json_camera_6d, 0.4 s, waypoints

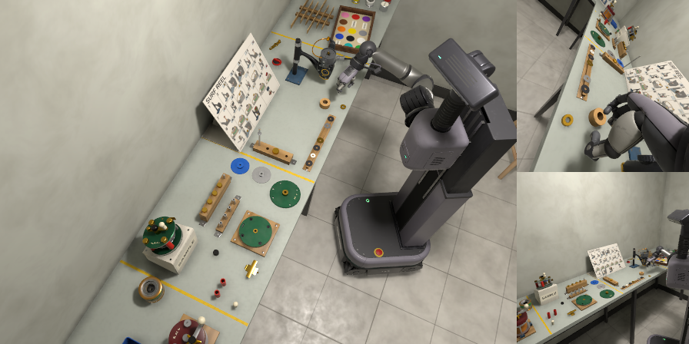R 383 -366 1849, 0 50 87, -82 50 -28, 22, tips 13 16 91, 14 63 91, 5 37 63, -8 33 56. Base. Camera 1515, 0 -50 -87
{"arm": {"position": [0.383, -0.366, 1.849], "rotation": [0.573, 0.710, -0.409, -0.819, 0.498, -0.283], "gripper": 0.022, "thumb": [0.013, 0.016, 0.091], "index": [0.014, 0.063, 0.091], "middle": [0.005, 0.037, 0.063], "ring": [-0.008, 0.033, 0.056]}, "base": [0.000, 0.000, 0.000]}

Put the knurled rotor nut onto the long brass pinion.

{"arm": {"position": [0.387, -0.301, 1.913], "rotation": [0.759, 0.563, -0.326, -0.651, 0.660, -0.376], "gripper": 0.022, "thumb": [0.013, 0.015, 0.091], "index": [0.014, 0.063, 0.091], "middle": [0.005, 0.037, 0.063], "ring": [-0.008, 0.033, 0.056]}, "base": [0.000, 0.000, 0.000]}
